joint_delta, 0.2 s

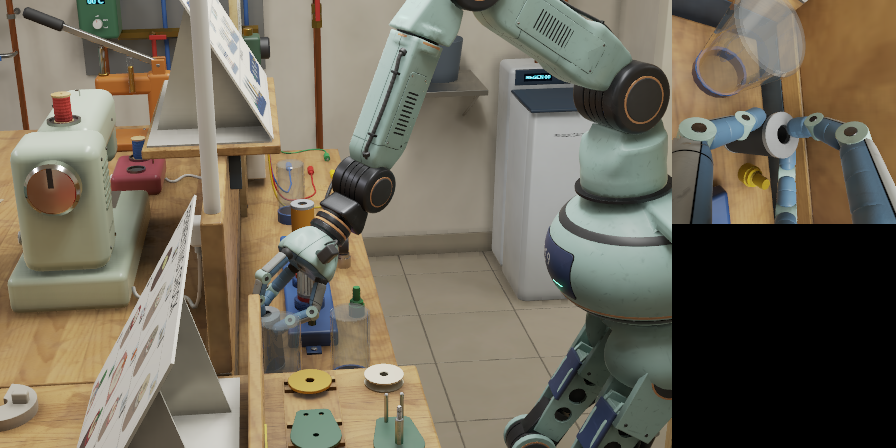R joints -19 42 107 -22 -27 68, 595 268 67, 64 43 -64, 75 -54 39, 28, tips 0 -28 146, 10 6 141, -21 16 146. Torso joints 291. Base. Camera 603 1614 747, -8 -93 -37, -100 9 -2

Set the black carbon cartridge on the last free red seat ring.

R500497501499502501485t500515494i499499499m512480491 B500500500
